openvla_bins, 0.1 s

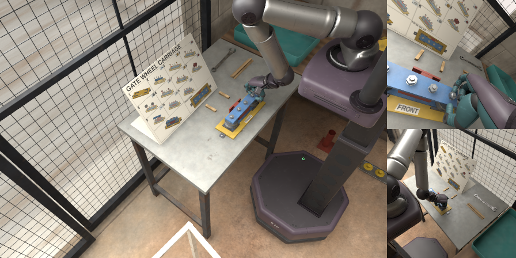R 273 -143 1345, 5 59 80, -60 -63 50, 13, tips 17 27 107, 19 68 107, 7 43 74, -10 40 66, -21 39 59. Base. Camera 1883, -6 -58 -81

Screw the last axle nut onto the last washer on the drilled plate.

128 128 128 128 128 128 33 128 128 128 128 128 128 128 128 128 128 128 128 128 128 128 128 128 128
